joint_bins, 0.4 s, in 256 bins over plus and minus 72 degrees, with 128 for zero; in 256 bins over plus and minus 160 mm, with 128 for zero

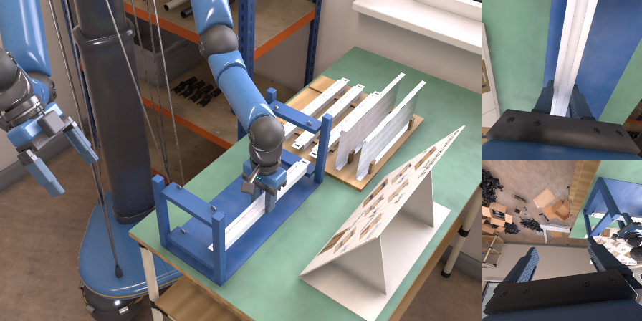R joints 16 26 113 28 -110 -41, 607 -261 364, 51 31 -80, -64 76 -11, 94. L joints -7 28 61 0 -89 121, 599 152 69, 0 0 -100, -91 -40 0, 32. Torso joints 832. Camera 1384 -329 1070, -64 34 -68, 46 89 1

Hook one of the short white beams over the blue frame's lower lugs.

128 128 128 128 128 128 255 128 128 128 128 128 128 0 128
